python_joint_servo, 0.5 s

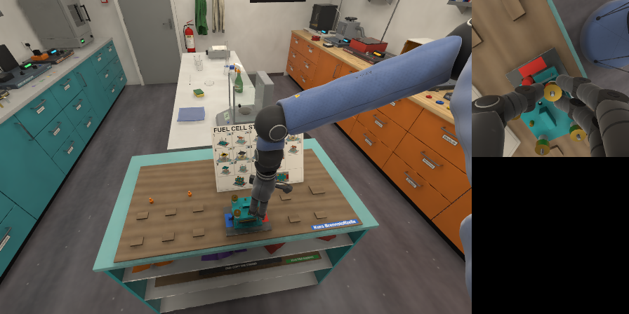R joints 105 34 -117 132 -68 -3 32, 545 -125 129, 1 0 -100, -89 46 0, 12, tips 0 -18 177, 15 17 178, -15 15 178. Torso joints 770. Base. Head -4 42. Camera 141 -10 752, 74 -4 -67, -6 -100 0
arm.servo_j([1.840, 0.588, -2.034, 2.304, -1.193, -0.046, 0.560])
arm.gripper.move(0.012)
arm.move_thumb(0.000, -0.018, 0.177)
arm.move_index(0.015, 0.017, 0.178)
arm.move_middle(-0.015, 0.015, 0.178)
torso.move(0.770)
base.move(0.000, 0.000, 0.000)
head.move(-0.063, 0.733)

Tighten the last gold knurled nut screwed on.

arm.servo_j([1.807, 0.601, -1.997, 2.309, -1.231, -0.058, 1.528])
arm.gripper.move(0.000)
arm.move_thumb(0.000, 0.000, 0.169)
arm.move_index(0.015, 0.003, 0.173)
arm.move_middle(-0.015, 0.002, 0.172)
torso.move(0.772)
head.move(-0.066, 0.733)
